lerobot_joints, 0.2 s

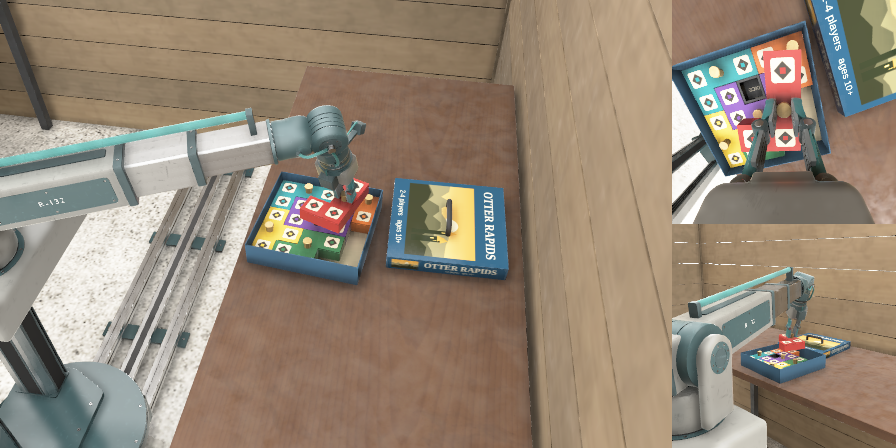R joints -20 96 106 112 15 -84 -51, 710 298 130, 11 32 -94, 94 -33 0, 18. Torso joints 601. Camera 848 -715 1072, -11 69 -71, 99 16 1
{"j1.pos": -19.5, "j2.pos": 96.2, "j3.pos": 106.1, "j4.pos": 111.8, "j5.pos": 15.3, "j6.pos": -83.8, "j7.pos": -51.0, "grip.pos": 19, "t1.pos": 601.3}

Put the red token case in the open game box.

{"j1.pos": -14.4, "j2.pos": 95.5, "j3.pos": 114.5, "j4.pos": 120.1, "j5.pos": 17.6, "j6.pos": -87.5, "j7.pos": -65.6, "grip.pos": 0, "t1.pos": 601.3}
